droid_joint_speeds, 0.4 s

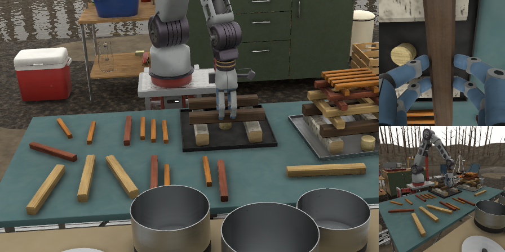R joints -22 23 122 0 36 22, 720 168 98, 0 0 -100, 100 0 0, 28, tips 18 -22 146, 18 22 146, -18 22 146, -18 -22 146. Torso joints 357. Base. Camera 2272 9 820, -90 2 -44, 5 100 -4

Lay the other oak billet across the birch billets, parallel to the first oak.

[-0.02, 0.01, 0.00, -0.02, -0.03, 0.05, 0.89, 0.000, 0.000, 0.000, 0.000, 0.000, 0.000, 0.000, 0.000, 0.000, 0.000, 0.000, 0.000, 0.000, 0.000, 0.000, 0.000]
